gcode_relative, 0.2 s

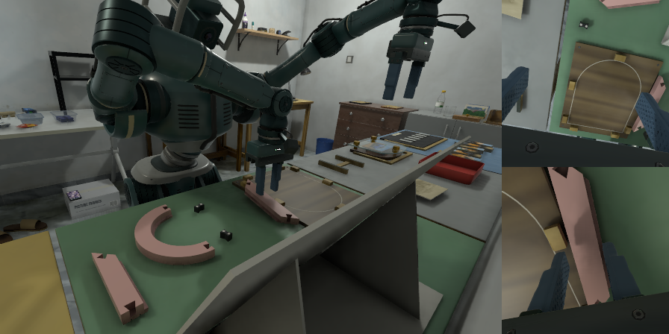R 372 17 60, 0 0 -100, -8 -100 0, 36. L 531 265 299, 0 0 -100, 0 -100 0, 110. Base. Camera 770 -405 337, -69 63 -36, 65 75 6

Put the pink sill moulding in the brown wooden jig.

T1 G91 G1 X-0.1 Y-1.0 Z-0.1 A0.0 B0.0 C1.4 S35.7
